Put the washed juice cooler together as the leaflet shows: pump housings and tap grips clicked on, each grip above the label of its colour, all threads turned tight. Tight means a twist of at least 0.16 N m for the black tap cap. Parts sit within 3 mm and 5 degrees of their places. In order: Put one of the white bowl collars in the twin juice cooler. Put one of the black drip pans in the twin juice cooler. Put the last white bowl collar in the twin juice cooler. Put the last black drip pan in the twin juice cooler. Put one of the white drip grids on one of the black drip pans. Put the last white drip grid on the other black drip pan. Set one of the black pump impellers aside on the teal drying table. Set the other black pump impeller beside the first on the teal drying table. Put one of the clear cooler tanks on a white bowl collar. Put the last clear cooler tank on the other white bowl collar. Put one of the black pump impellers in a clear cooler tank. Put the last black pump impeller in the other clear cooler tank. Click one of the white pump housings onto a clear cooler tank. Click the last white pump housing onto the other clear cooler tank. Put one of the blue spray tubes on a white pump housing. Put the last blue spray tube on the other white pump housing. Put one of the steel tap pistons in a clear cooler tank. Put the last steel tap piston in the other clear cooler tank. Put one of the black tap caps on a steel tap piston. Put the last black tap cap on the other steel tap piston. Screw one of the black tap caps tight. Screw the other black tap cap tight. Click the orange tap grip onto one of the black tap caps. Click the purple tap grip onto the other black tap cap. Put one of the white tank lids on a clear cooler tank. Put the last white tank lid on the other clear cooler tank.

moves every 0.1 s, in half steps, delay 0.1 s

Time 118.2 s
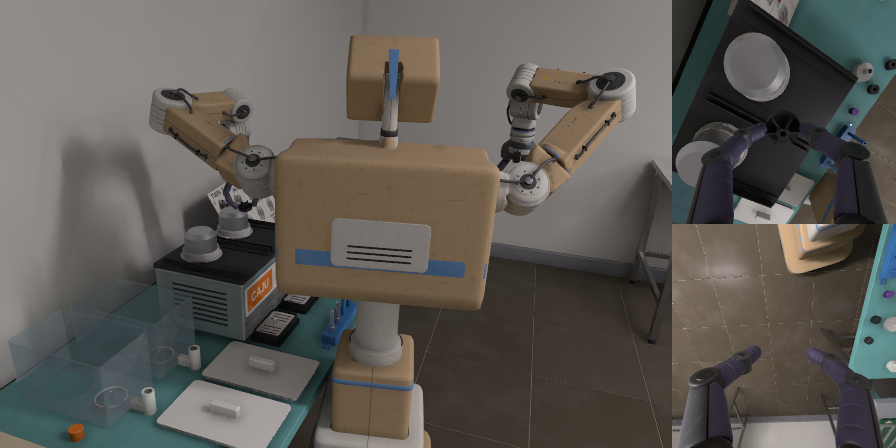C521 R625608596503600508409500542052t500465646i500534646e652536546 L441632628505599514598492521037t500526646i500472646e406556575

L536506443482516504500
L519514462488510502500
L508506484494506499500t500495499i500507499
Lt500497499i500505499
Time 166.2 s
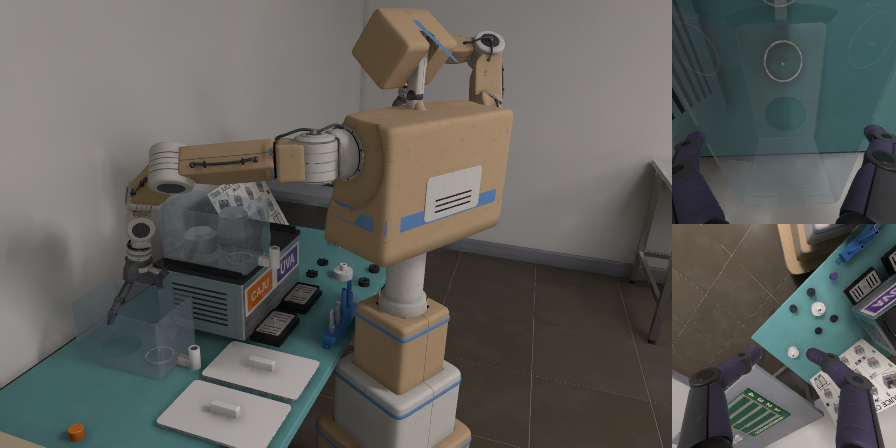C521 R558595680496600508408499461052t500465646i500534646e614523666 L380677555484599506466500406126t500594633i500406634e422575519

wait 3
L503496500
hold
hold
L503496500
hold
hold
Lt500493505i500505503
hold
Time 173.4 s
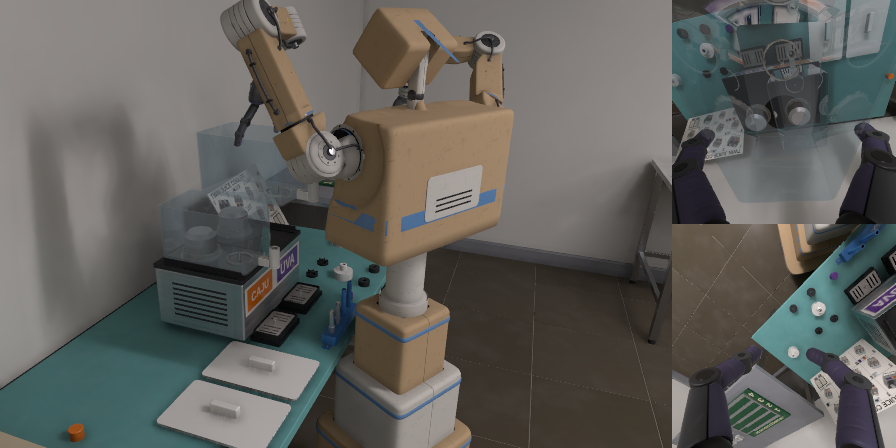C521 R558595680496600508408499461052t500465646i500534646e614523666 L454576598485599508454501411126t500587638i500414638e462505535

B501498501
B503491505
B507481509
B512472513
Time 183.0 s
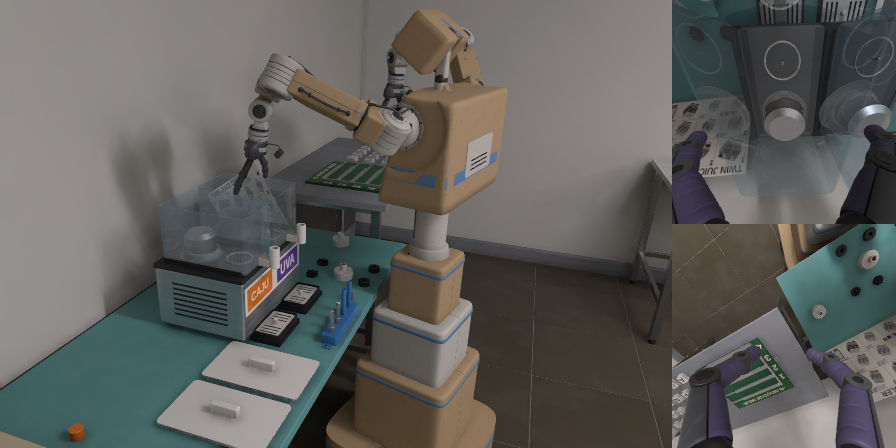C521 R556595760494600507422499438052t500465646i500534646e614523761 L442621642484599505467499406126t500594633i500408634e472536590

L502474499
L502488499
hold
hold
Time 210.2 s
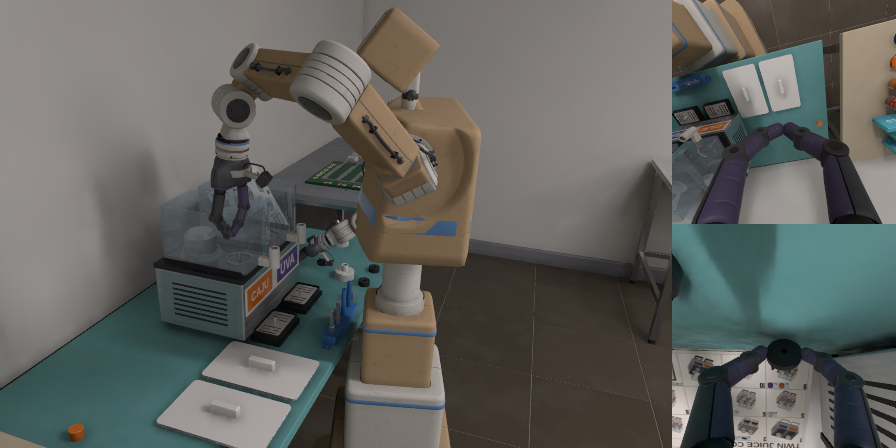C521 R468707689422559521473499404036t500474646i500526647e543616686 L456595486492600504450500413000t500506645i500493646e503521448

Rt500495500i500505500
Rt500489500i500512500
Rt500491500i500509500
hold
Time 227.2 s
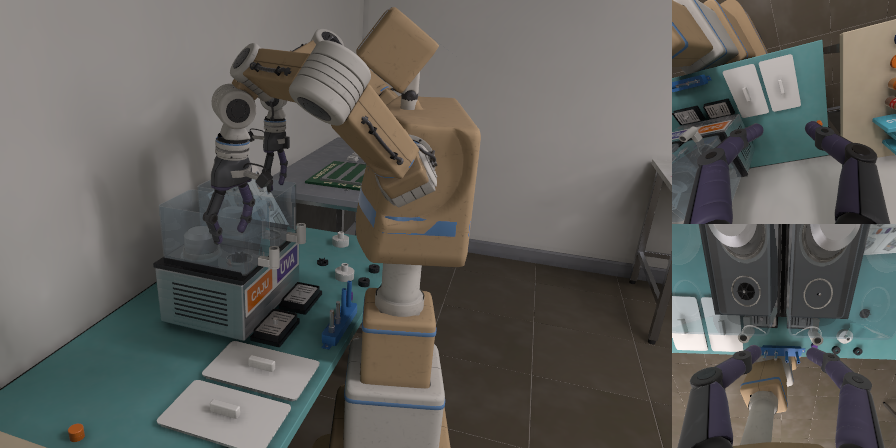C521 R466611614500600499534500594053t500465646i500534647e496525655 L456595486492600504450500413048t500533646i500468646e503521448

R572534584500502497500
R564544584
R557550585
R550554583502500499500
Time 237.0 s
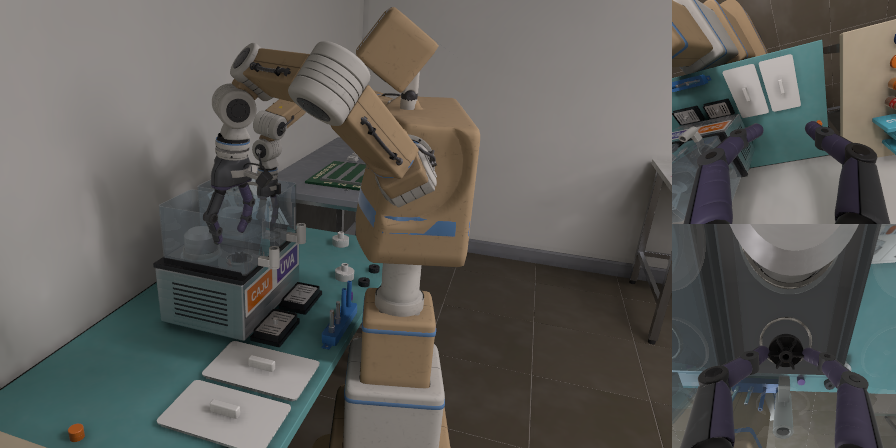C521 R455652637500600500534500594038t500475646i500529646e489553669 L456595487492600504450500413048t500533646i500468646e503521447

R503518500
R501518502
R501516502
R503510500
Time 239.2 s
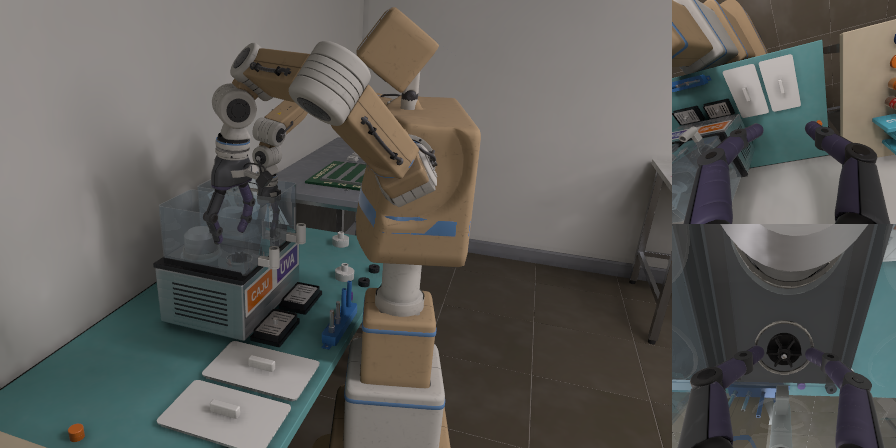C521 R455656637500600500534501594058t500463646i500537647e488556669 L456595487492600504450500413048t500533646i500468646e503521448

R503466500t500508500i500493500
R504478502t500511499i500488499
Rt500509499i500489499
hold
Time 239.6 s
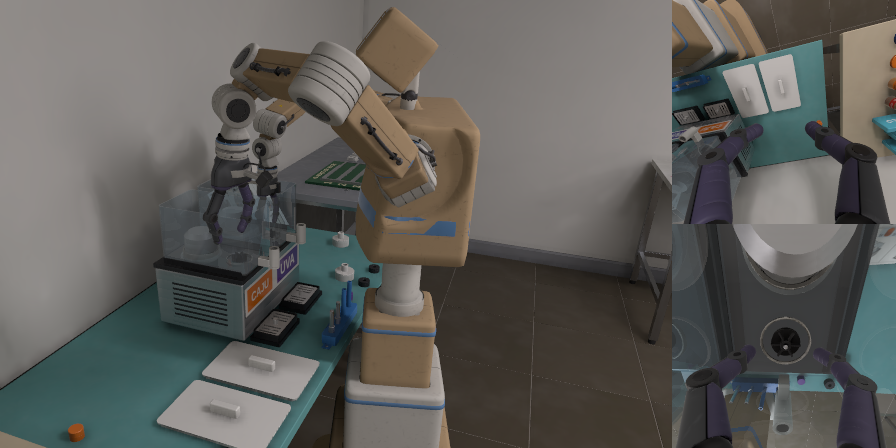C521 R455650637499600500534500594063t500461647i500540647e490553670 L456595486492600504450500413048t500533646i500468646e503521447

hold
hold
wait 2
R504498502
hold
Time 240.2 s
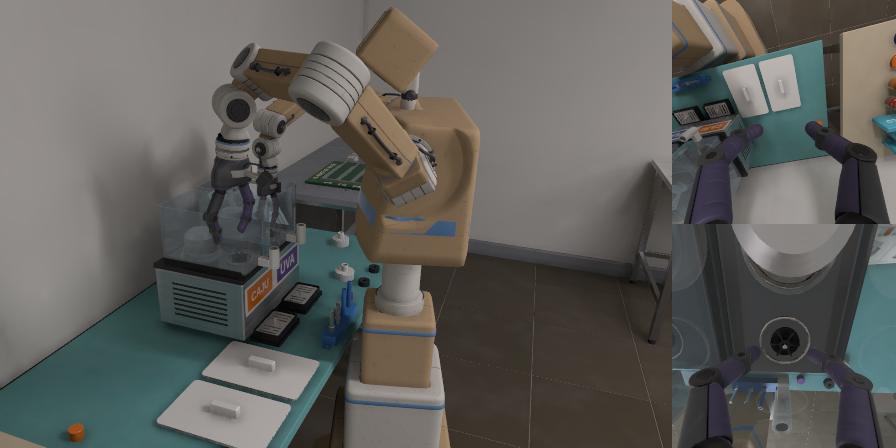C521 R455650637500600500534500594054t500465646i500535646e490553670 L456595486492600504450500413048t500533646i500468646e503521447

hold
hold
R503470500t500505500i500495500
R503440500
R503420500t500505500i500495500
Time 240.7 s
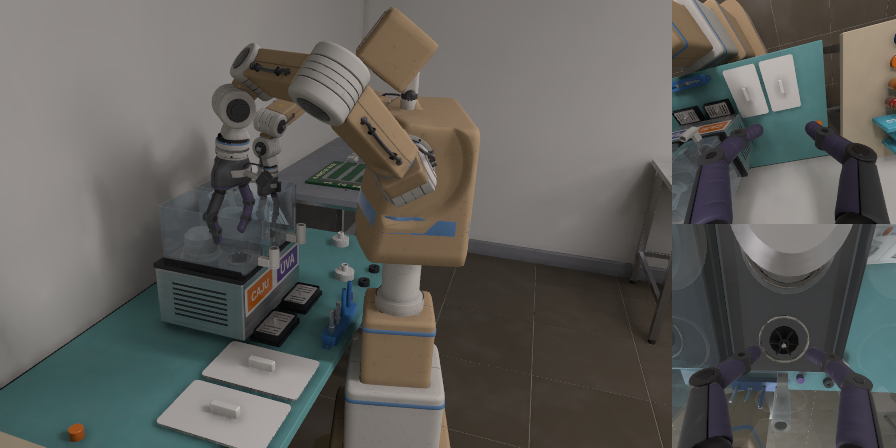C521 R455648637500600500534500594052t500466646i500534647e490551670 L456595487492600504450500413048t500533646i500468646e503521447

R503412500t500505500i500495500
R503412500t500501500i500498500
R504414502t500505499i500493499
R503410510t500502500i500498500e523446490
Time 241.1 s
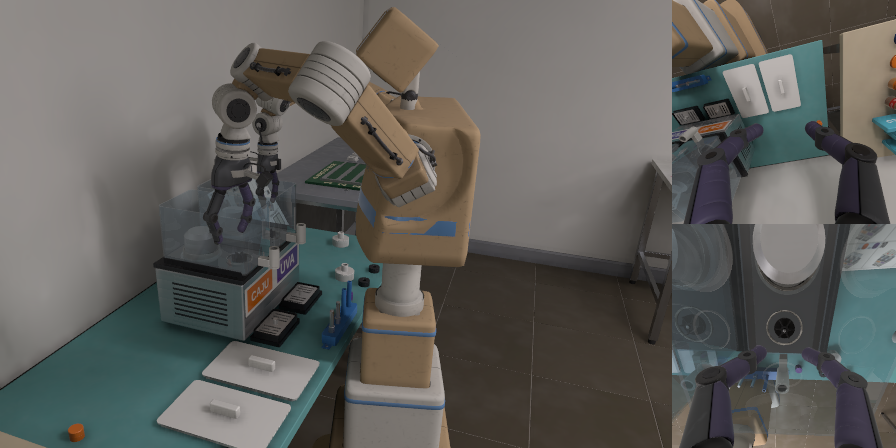C521 R455631637499600500534501594040t500472646i500528647e495541671 L456595486492600504450500413048t500533646i500468646e503521447

R504412525t500505499i500493499e531438491
R507426553t500499500i500501500e538450506
R511446581
R514470598500502500500t500498501
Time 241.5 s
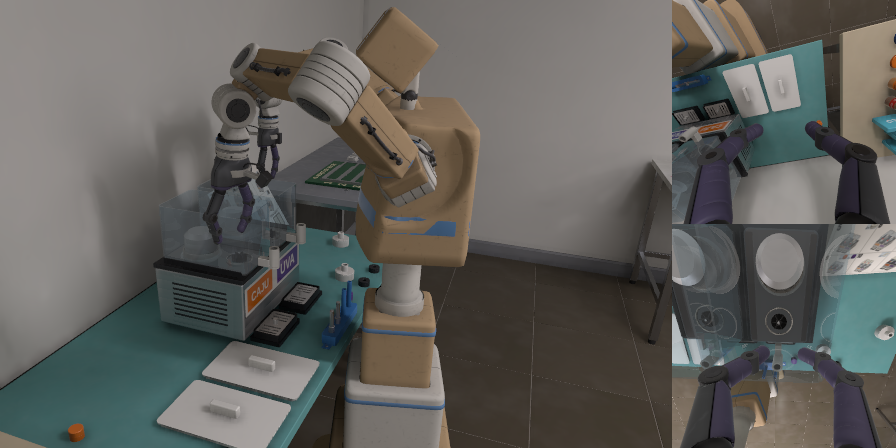C521 R456613643499600500534501594032t500475645i500523646e502530672 L456595486492600504450500413048t500533646i500468646e503521447

R515490606502506499500
R518510603502508499500
R520528596503510500500
R523550587503510500500
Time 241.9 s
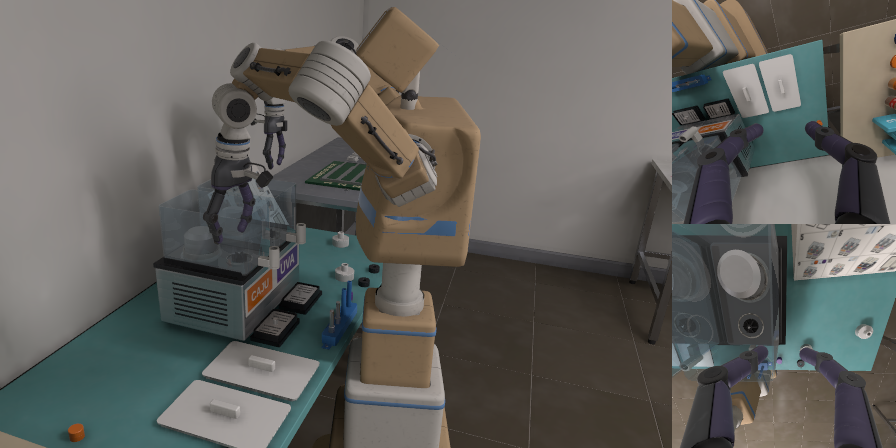C521 R459610665500600499537501593037t500473646i500526646e510531680 L456595487492600504450500413048t500533646i500468646e503521447

R525568577503512500500
R525580560501512502500
R524586553500510500500
R523592548500508500500e508564529
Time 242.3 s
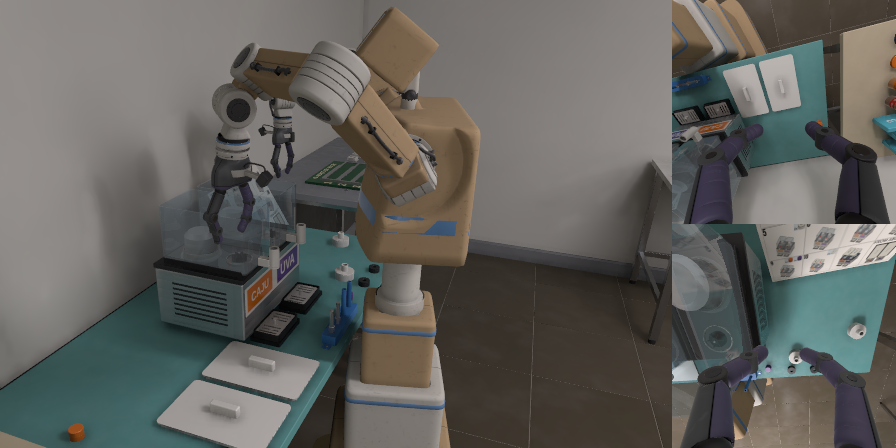C521 R463624681499600500545501589037t500473646i500526646e515540689 L456595487492600504450500413048t500533646i500468646e503521447

R519592546501508502500e506570526
R518590545501508502500e502566519
R516590546501508502500e501568514
R516590546501506502500e500568510
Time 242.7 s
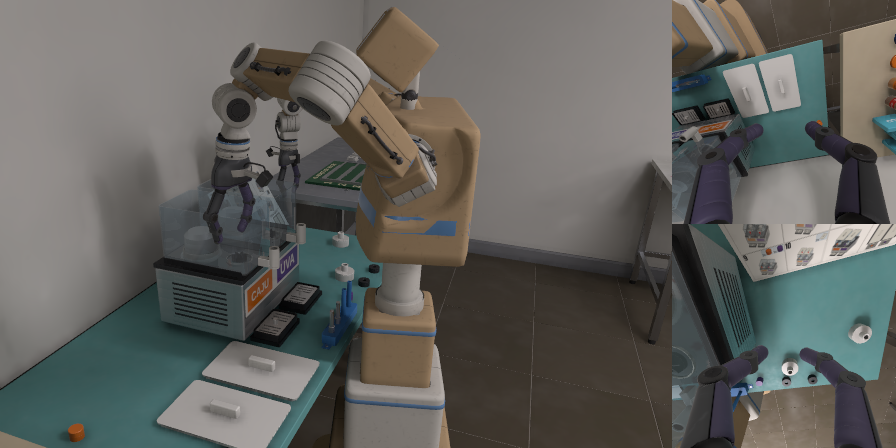C521 R467645692500600499550500586037t500473646i500526646e517554695 L456595487492600504450500413048t500533646i500468646e503521447

R515590544501506502500e497564505
R514594543501506502500e488556497
R511592543
R509592537502504503500
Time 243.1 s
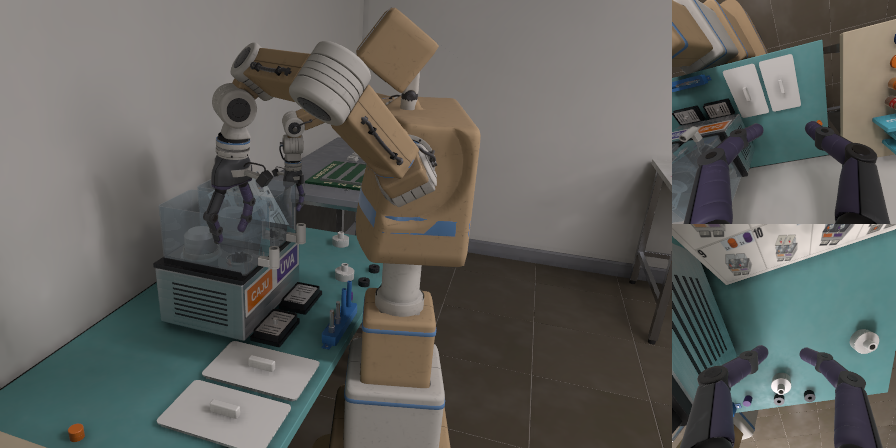C521 R470666702501600500555500584037t500473646i500526646e516567696 L456595487492600504450500413048t500533646i500468646e503522448

R507590528502504503500
R505578519
R502558509500502503500
R500530500
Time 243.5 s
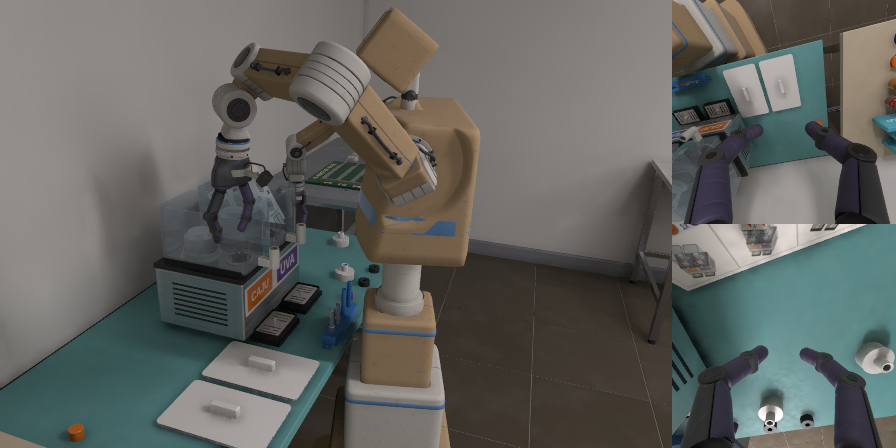C521 R472685709501600500556499583037t500473646i500526646e511579692 L456595487492600504450500413048t500533646i500468646e503522448

R500508497
hold
hold
hold
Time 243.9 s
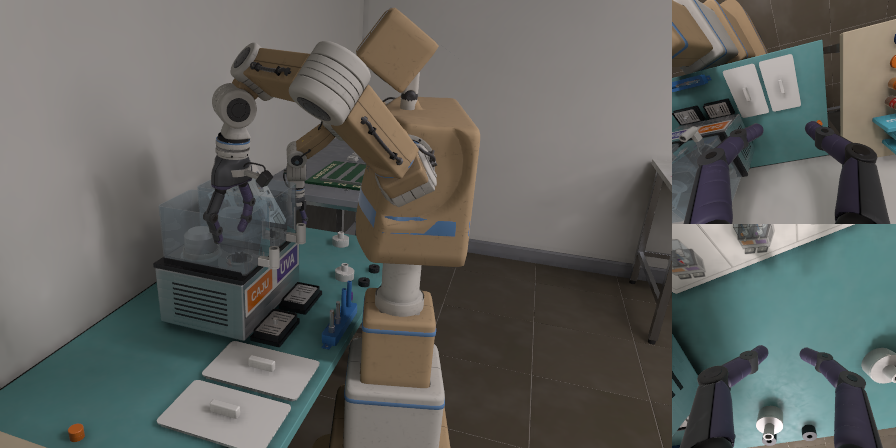C521 R471690710500600500557500582037t500473646i500526646e510582691 L456595487492600504450500413048t500533646i500468646e503522448

hold
R500496497
R499494496
hold
hold
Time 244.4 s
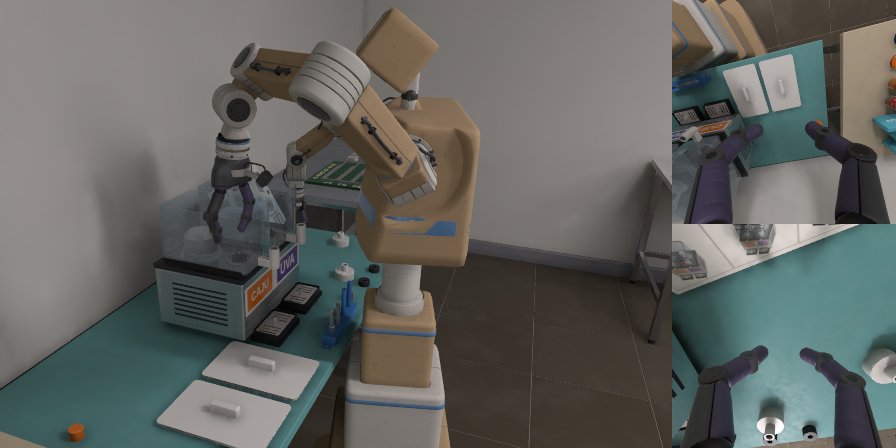C521 R471689709500600500557500582037t500473646i500526646e510582691 L456595487492600504450500413048t500533646i500468646e503522448

hold
B500498496
B501492482
B502483464
B503475450
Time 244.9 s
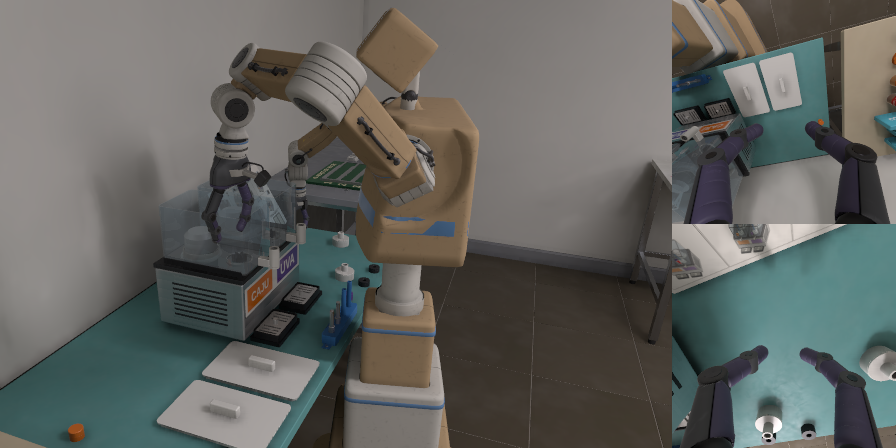C521 R474689712500600500559500581037t500473646i500526646e513582693 L454595489492600505448500415048t500533646i500468646e500522450

B503471442
R504500502 B502471441
B502475447
B502482462
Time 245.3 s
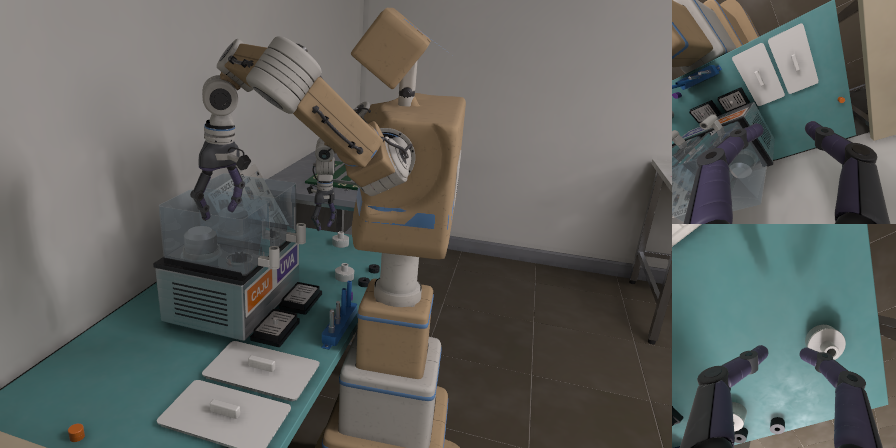C521 R500690735500600500571500570037t500473646i500526646e535582709 L444595519493600505435500424048t500533646i500468646e483522471

B501490480
hold
hold
hold
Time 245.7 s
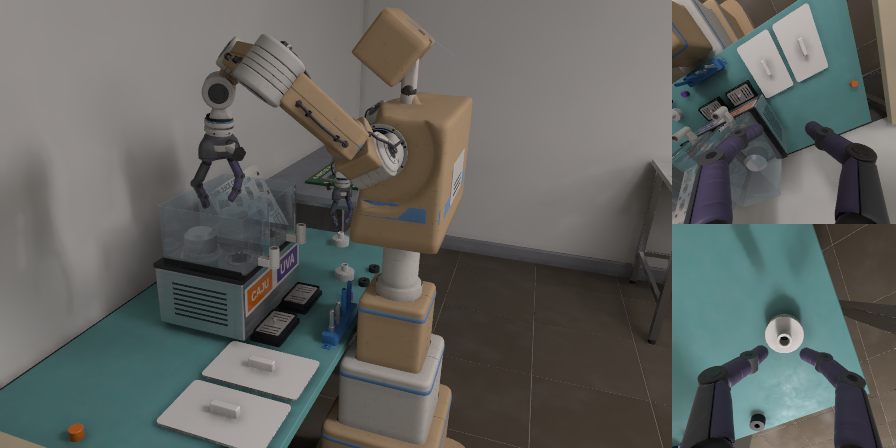C521 R513689742499600500576500565037t500473646i500526646e546582714 L442595531493600506430500429048t500533646i500468646e477522480

hold
R504504502
R504506502
hold
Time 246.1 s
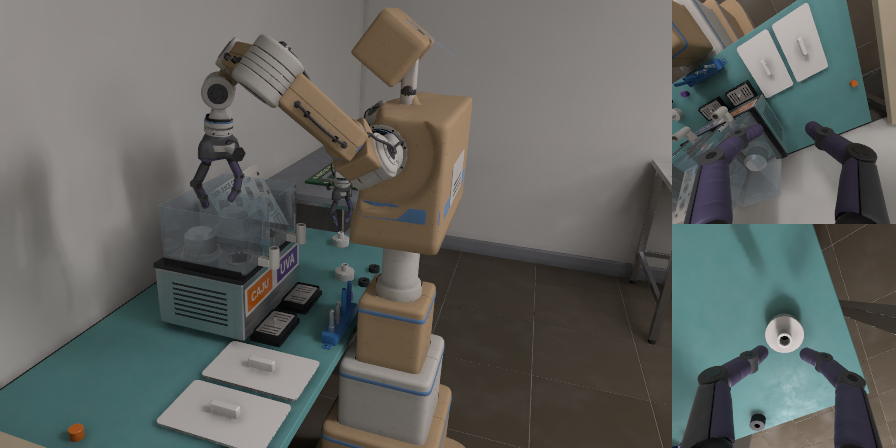C521 R513690742500600500576500565037t500473646i500526646e545582714 L442595531493600506430499429048t500533646i500468646e477521481

R502498496
hold
L502498496
hold
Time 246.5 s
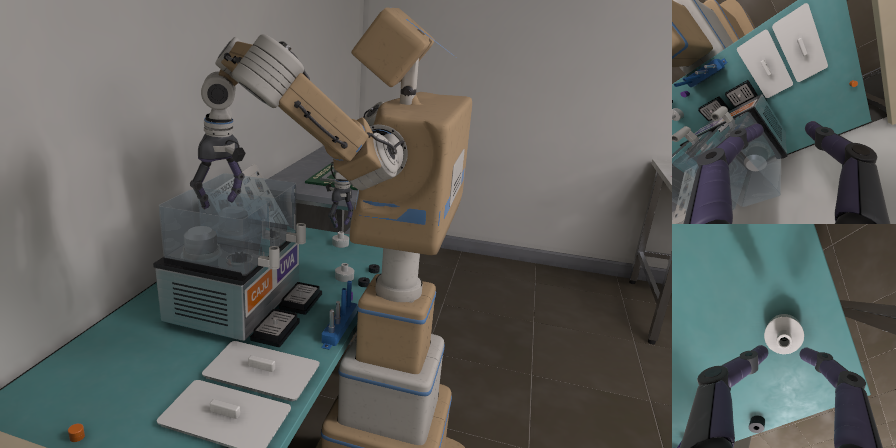C521 R513691742500600500576500565037t500473646i500526646e545583714 L442595531493600506430500429048t500533646i500468646e477522481

hold
R504496499
R506496501
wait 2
R502520496499502498500
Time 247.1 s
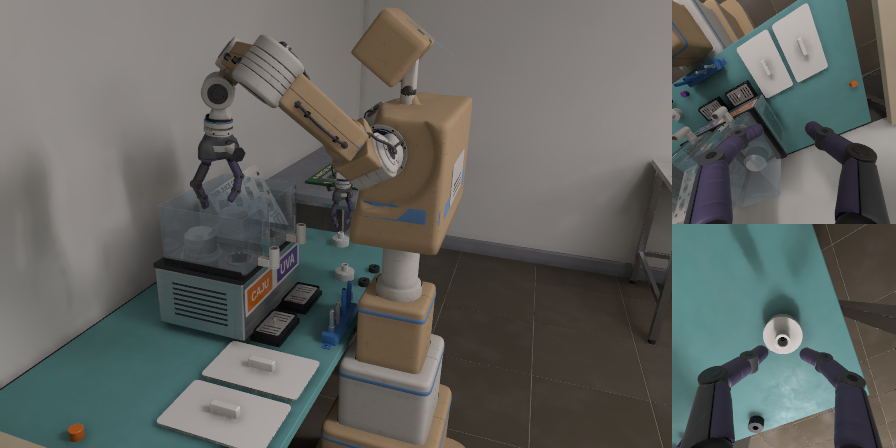C521 R513691743500600500576500565037t500473646i500526646e545583714 L442595531493600506430500429048t500533646i500468646e477522481

R501542494
R501550494
R501542494
R502522496
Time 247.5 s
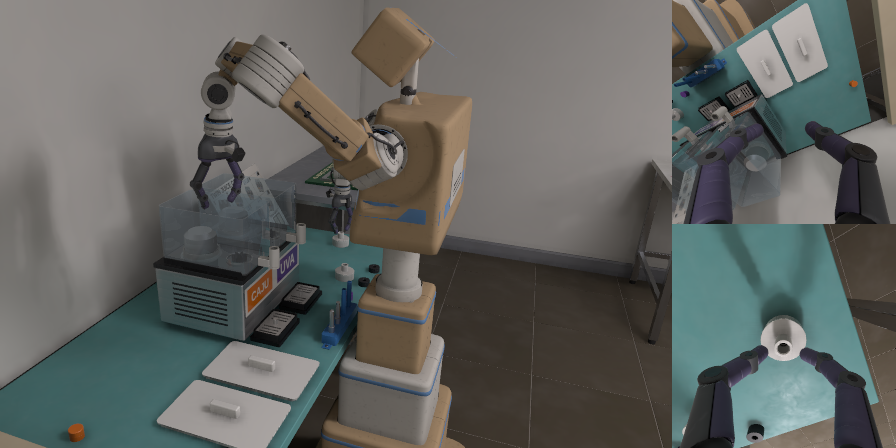C521 R513698742501600499577500564037t500473646i500526646e541590710 L441595531493600506430500429048t500533646i500468646e477522481

hold
hold
hold
Rt500506500i500496501
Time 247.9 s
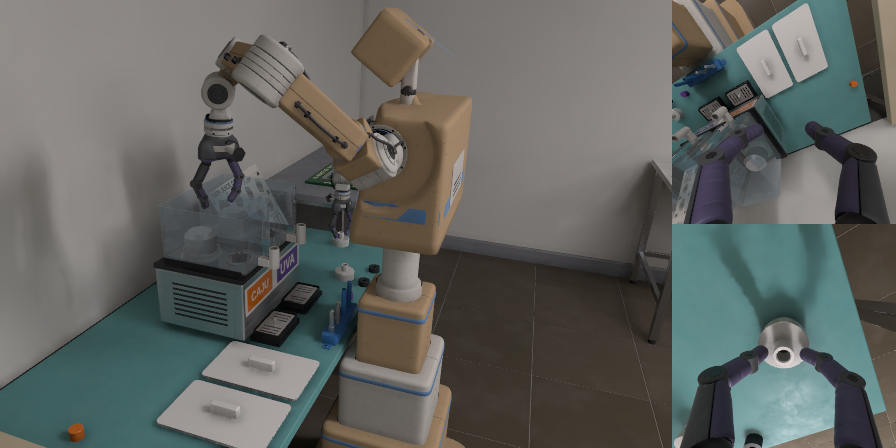C521 R513701742500600499577500564037t500473646i500526646e540594708 L442595530493600506430500429048t500533646i500468646e477522481

hold
Rt500506500i500496500
Rt500506500i500494500
Rt500506500i500494500
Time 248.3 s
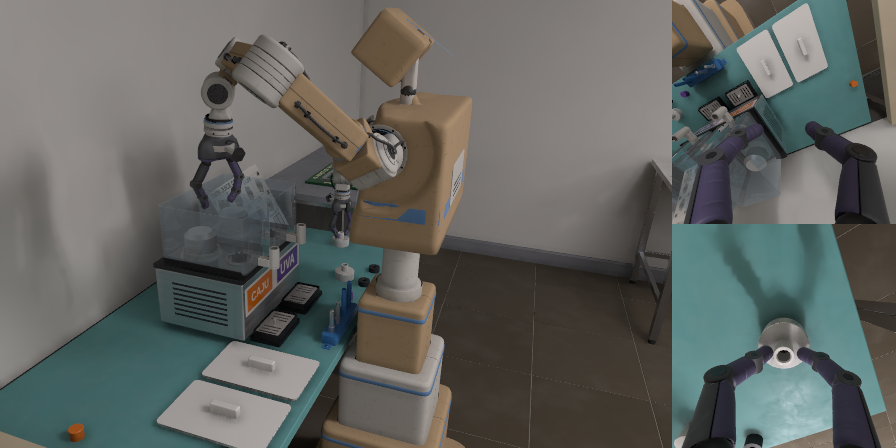C521 R513701742500600499577500564027t500480646i500522647e540593708 L442595531493600506430500429048t500533646i500468646e477522481

Rt500506500
Rt500506498i500492497
Rt500517492i500475488
Rt500527485i500460477
